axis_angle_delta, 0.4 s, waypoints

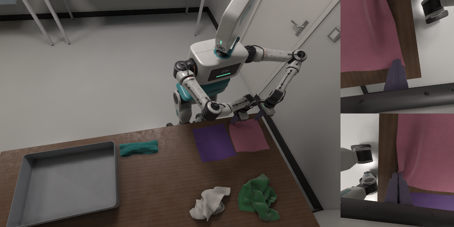R 345 89 832, 3 0 -100, 97 -23 3, 2. L 384 278 830, 8 -2 -100, -97 24 -8, 0. Base. Camera 688 -613 1888, -46 24 -86, 37 93 6

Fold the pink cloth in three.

right position: 0.0 0.0 0.0; gripper: 0.6
left position: 0.0 -0.1 -0.4; rotation: 0.13 0.99 0.01 2.1; gripper: 2.7
base: 0.0 0.0 0.0
